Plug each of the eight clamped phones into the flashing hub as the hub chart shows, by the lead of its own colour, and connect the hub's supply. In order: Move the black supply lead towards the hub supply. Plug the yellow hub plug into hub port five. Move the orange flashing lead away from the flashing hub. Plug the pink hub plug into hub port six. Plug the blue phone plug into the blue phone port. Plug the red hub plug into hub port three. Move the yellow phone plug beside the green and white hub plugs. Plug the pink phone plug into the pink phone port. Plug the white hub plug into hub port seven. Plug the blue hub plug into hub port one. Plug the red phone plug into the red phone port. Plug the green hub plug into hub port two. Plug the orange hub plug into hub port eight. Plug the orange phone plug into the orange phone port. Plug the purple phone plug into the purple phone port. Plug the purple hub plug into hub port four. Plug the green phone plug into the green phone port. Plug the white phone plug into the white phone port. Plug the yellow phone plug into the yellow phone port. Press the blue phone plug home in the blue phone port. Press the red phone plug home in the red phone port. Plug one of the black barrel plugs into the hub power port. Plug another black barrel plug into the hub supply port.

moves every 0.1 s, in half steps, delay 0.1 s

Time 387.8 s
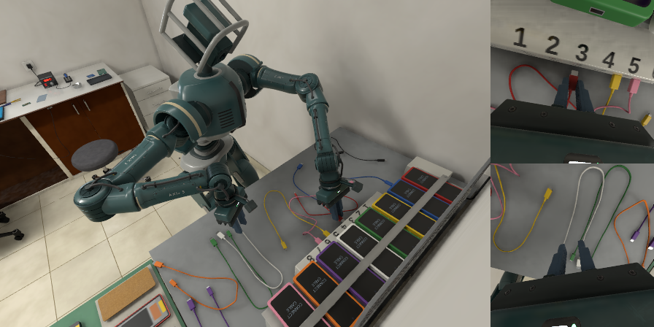C541 R477665361517598493460501408023e394609351 L557686379520594473421499439015e544605464

L507500493
L506502494e501518497
L505502492e500520500
L507500493
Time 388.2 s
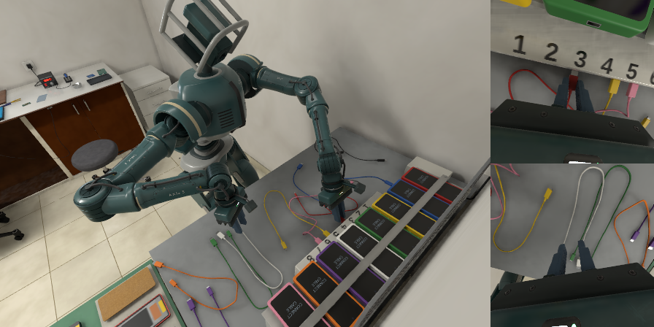C541 R477665361517598493460501408023e394609351 L558686378520594473421499439015e543607463

L509502492
L510502489
L511502488
L511502488
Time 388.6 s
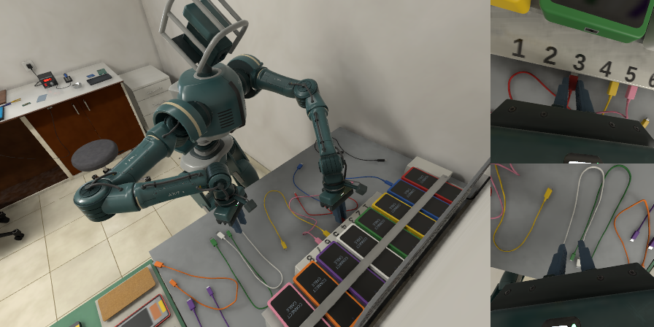C541 R477665361517598493460500408023e394610351 L559686377520594473421499439015e542609462

L514502484
L515502483
L513502487
L510502489
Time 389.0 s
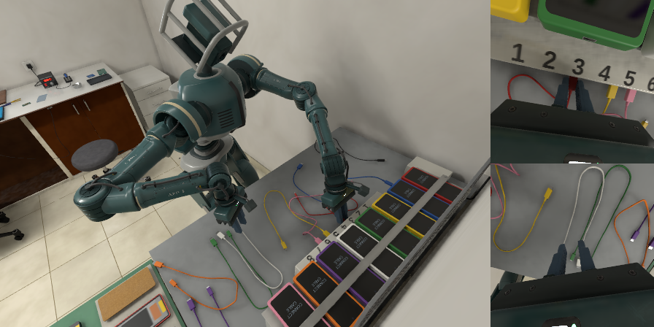C541 R477665361517598493460500408023e394610351 L560686376520595474421500439015e541611461

L507502493
L505502497
L502502499
hold
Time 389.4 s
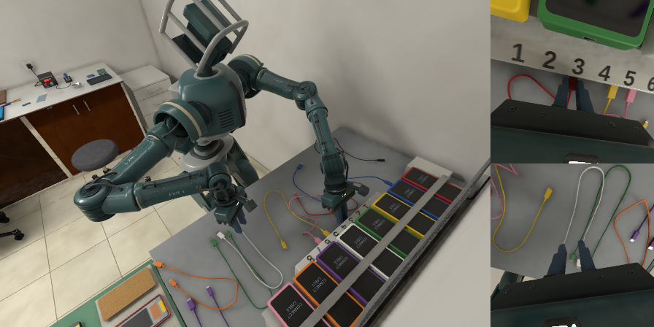C541 R477665361517598493460500408023e394610351 L560686376520594473421500439015e542610461

L502502499
hold
hold
L502502499500500500512
hold
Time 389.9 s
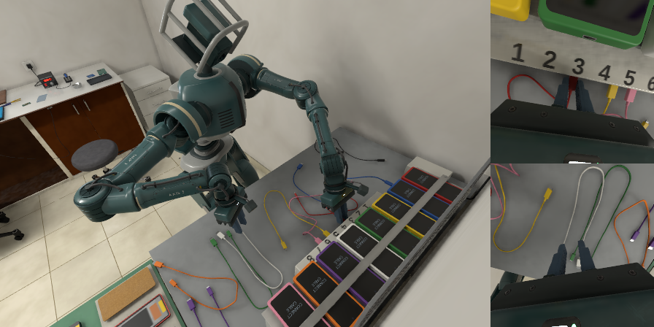C541 R477665361517598493460500408023e394610351 L560686376521594472421500439015e542610462

hold
hold
L498494501
L494478506
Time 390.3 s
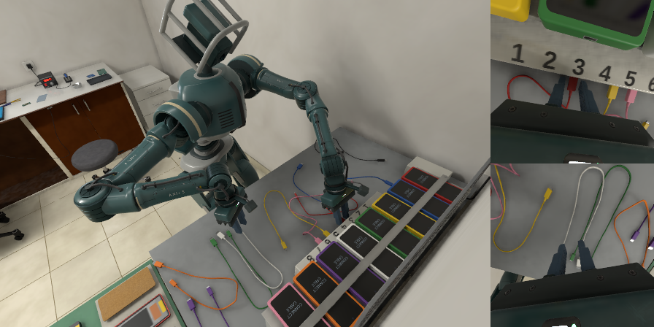C541 R477665361517598493460501408023e394610351 L560686376521594473421500439027e542610462

L490460518500498500500
L483444541
L479440565500496500500e539420554
L478454592500492500500
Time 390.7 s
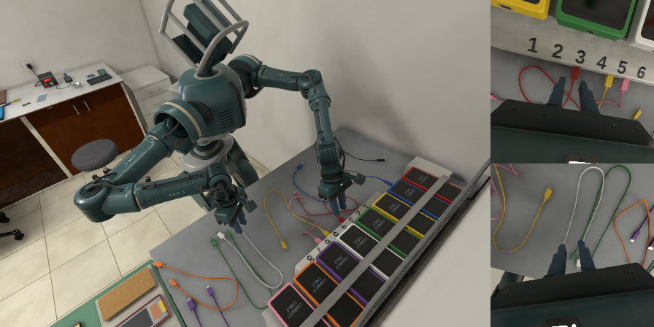C541 R477665361517598493460501408023e394610351 L557676382521594473421500438027e546602466

L475472615502488499500
L475484622501486502500
L476486624501486502500e524444584
L478486623501486502500e516448582
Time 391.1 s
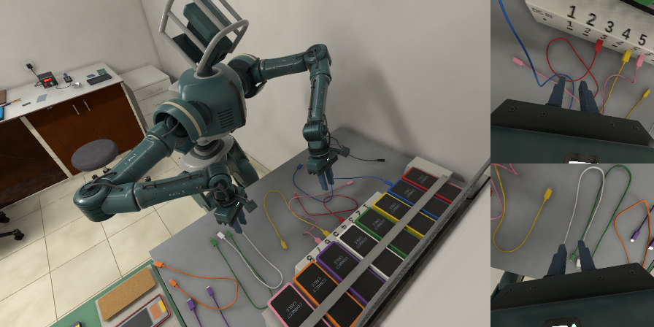C541 R477665361517598493460501408023e394609351 L552670406524594474427500431027e554586483

L476486624503486501500e513456584
L477486625503486501500e510464588
L479486620501488502500e506470588
L481490602501490502500
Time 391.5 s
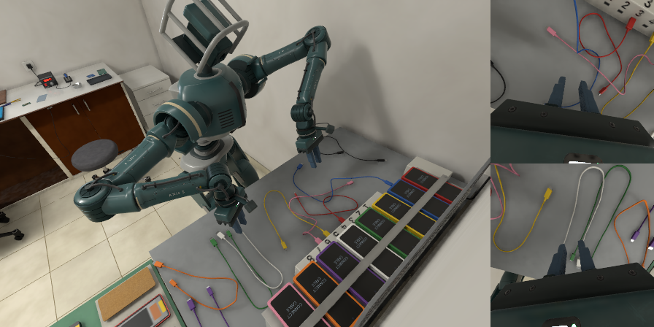C541 R477665361517598493460501408023e394610351 L547667432526594477434500425027e557577502

L485494581
L491496553
L496498531
L496500517
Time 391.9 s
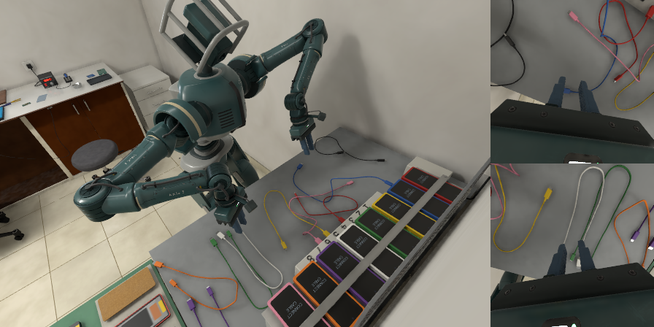C541 R477665361517598493460501408023e394609351 L544665447526594478437500423027e558574516

L498500508e504508510
Le506512506
L501500502
hold
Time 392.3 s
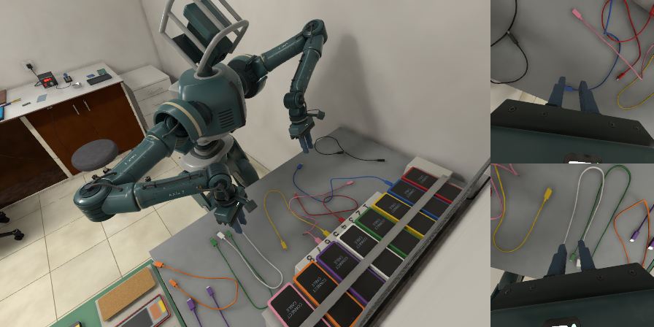C541 R477665361517598493460500408023e394609351 L544665449526594478437500423027e559575519

hold
hold
B500497494
B499491485
B498485474
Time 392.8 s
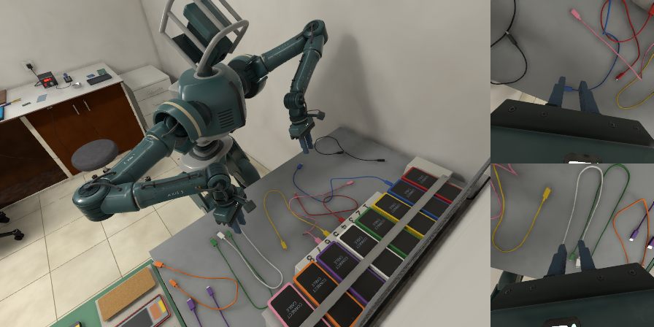C541 R474665359516598493458500409023e391609351 L543665446526594478435500424027e559575515

B497480465
B497475457
B496471450
B496468444
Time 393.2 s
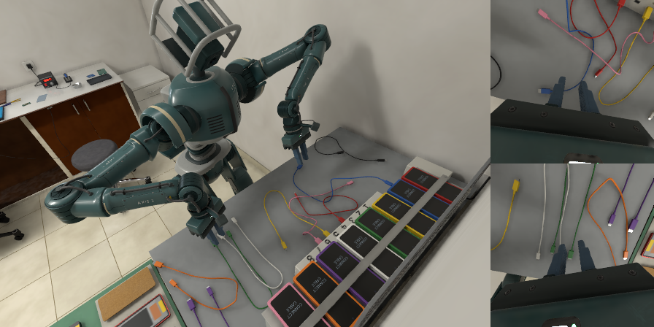C541 R456665351516598491449500414023e376609350 L534665430523594475428500431027e557575501

B495466440
B495465438
B495464438
B495465439
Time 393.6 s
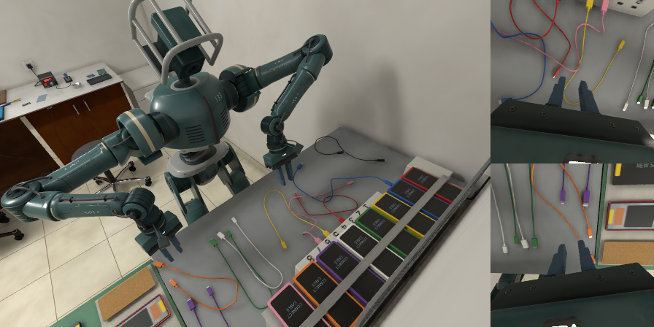C541 R424665340514598489434501425023e345609354 L514665404519594472416500445027e550575470

B495467442
B495469446
B496473452
B497477460
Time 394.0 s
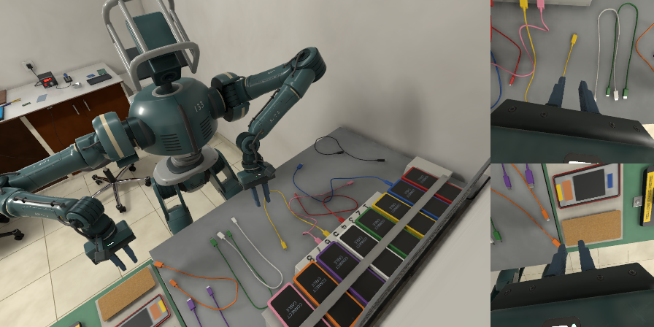C541 R391665335512598486423501437023e316609363 L491665383514594469408500460027e538575441

B498482469
B499488479
B499494488
hold
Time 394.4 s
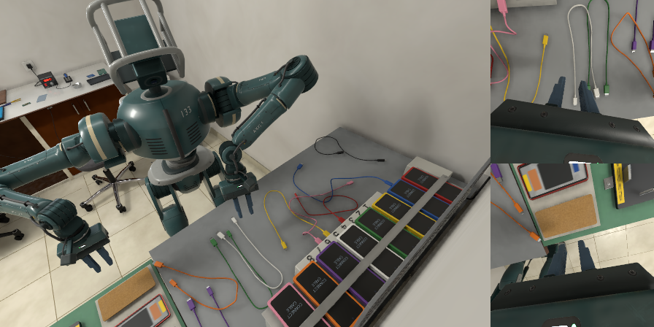C541 R375665335511598486417501444023e300609370 L479665374511594468405500468027e529575426

hold
hold
hold
hold
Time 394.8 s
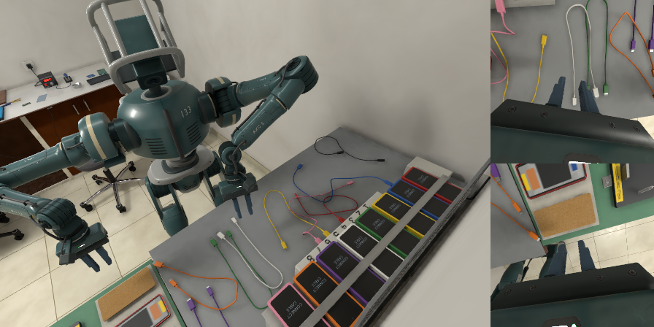C541 R375665335510598486417501444023e299609371 L479665374511594468405500468027e528575425

E503500
E519500
E548500
E579500
E599500
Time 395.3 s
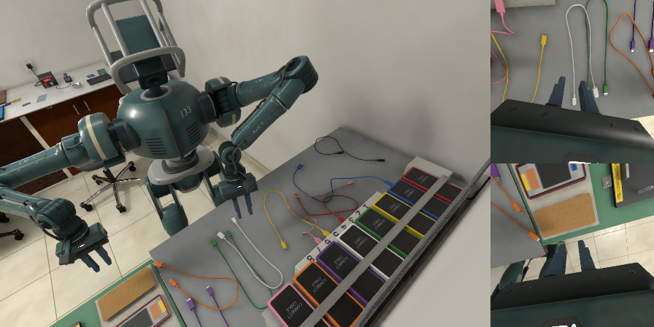C541 R375665335510598485417501444023e299609371 L479665374511594468405500468027e528575425

E598500
E576500
hold
hold
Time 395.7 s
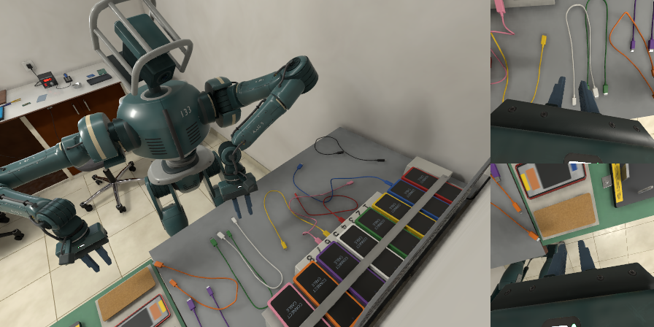C541 R375665335510598485417501444023e299609371 L479665374511594468405500468027e528575425

hold
hold
hold
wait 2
L519508489500500500497e516520509
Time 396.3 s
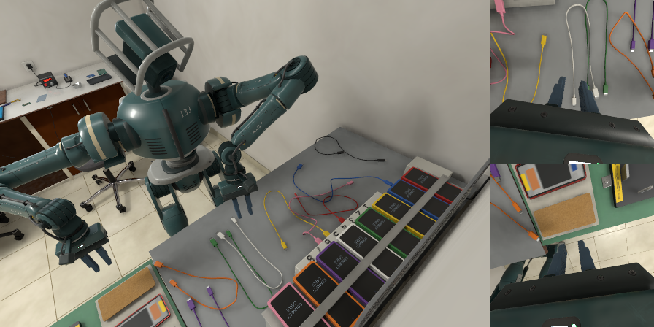C541 R375665335510598485417501444023e299609371 L479665374511594468405500468027e528575425

L544518476e531540518
L578530458500496500500e543562529
L602538447500494500500e539562529
L606546446500494500500e532564527
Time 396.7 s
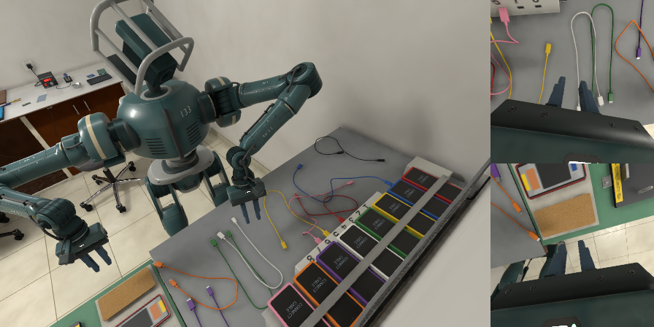C541 R375665335511598485417501444023e299609371 L488668369511594468405500467024e534583429

L593546452499494498500e522558514
L563538468
L534526482
L514516493
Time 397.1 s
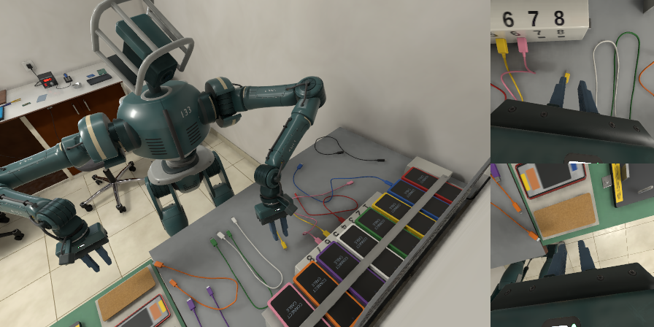C541 R375665335510598485417500444023e299609371 L507678358512594468407500464024e539595432

L505510497
L502504499
hold
hold
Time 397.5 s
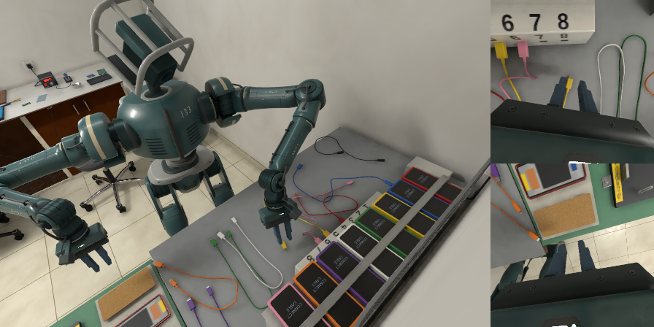C541 R375665335510598485417501444023e299609371 L509680358512594468407500464024e539596432

hold
L499508506506502508497
L501518512512504518500
L503526515517506529500
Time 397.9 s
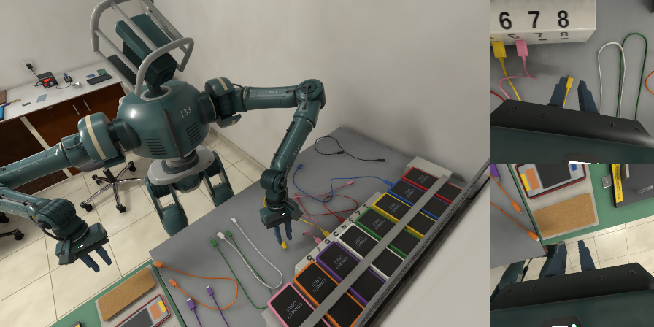C541 R375665335511598486417501444023e299609371 L508681359508595471407497465021e539596432

L502528513519508536500
L498526508515508531500
L495522503509506518500
L497512499504504507500
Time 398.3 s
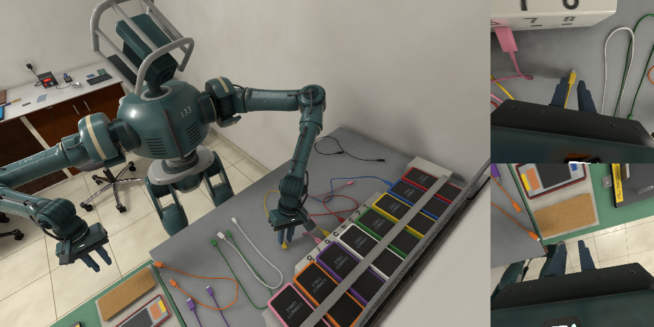C541 R375665335510598485417501444023e299609371 L508687361486597482407481468021e541601435

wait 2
L498500501500500500500
hold
L500500500
L500502500
L500508500
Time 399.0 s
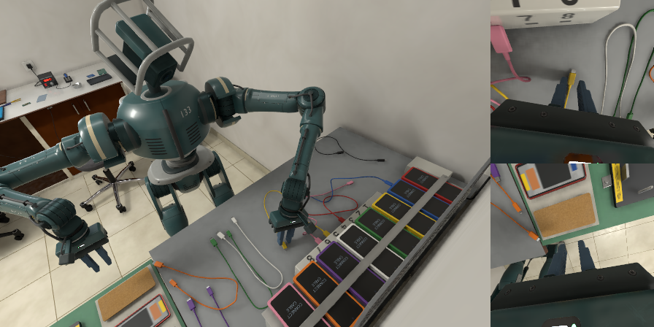C541 R375665335510598485417501444023e299609371 L508688361484597484407479469021e541603434

L500510500
L500510500
L499510498
L499510498
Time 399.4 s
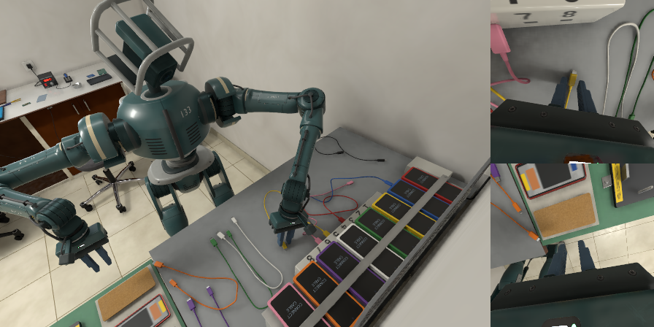C541 R375665335510598485417501444023e299609371 L508690361484597484407479469021e541604434

L499508498
hold
L500500500
hold
hold
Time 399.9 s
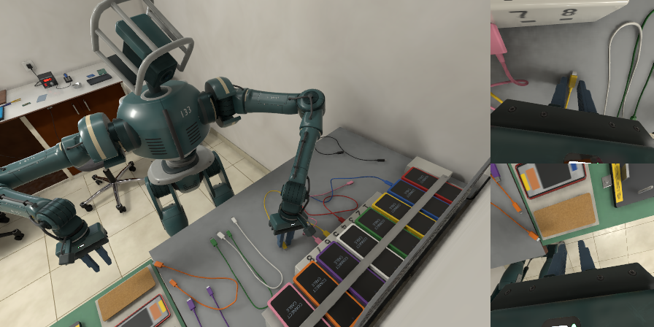C541 R375665335510598485417501444023e299609371 L508691360484597484407480469021e540604433

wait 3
L501500502500500500490
L498502501
L498504501498498501500
hold
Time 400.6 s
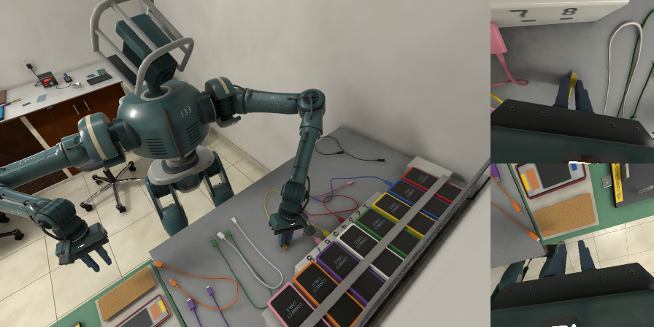C541 R375665335510598485417501444023e299609371 L508691361484597484407479469013e540604433

L500504500502500499500
L500504500507500488500
L500506500509500477500
L500508500508500473500
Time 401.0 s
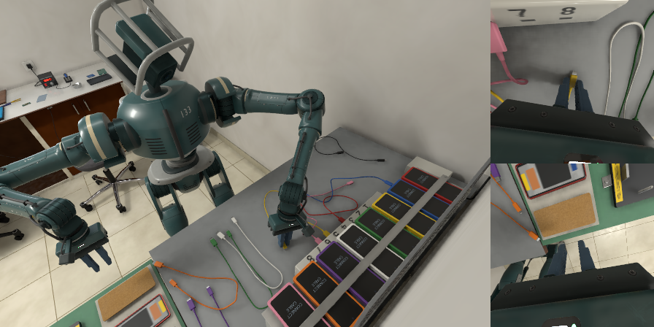C541 R375665335510598485417500444023e299609371 L508691361489598485406485468013e540604432

L500508500508500476500
L501506502504500485500
hold
hold
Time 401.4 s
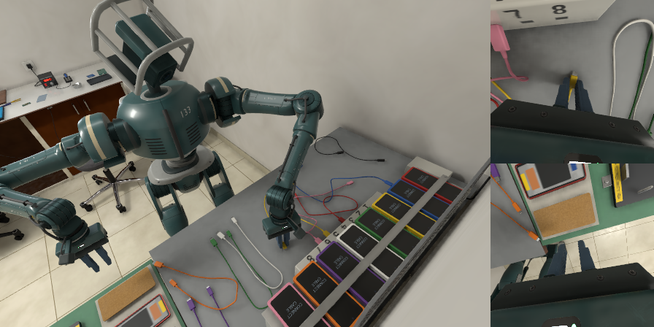C541 R375665335510598485417501444023e299609371 L508692361504599489405500468012e536601425

L500506500503500501494
L500508500504500502494
L500508500503502501494
hold
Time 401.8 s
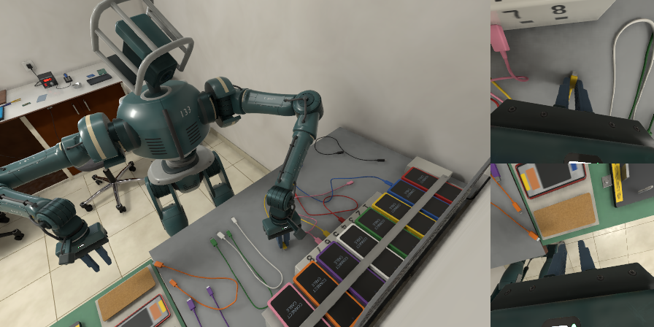C541 R375665335511598485417501444023e299609371 L508692361503600490405500468011e536601425

hold
L501508502501500502500
hold
hold
L501482502
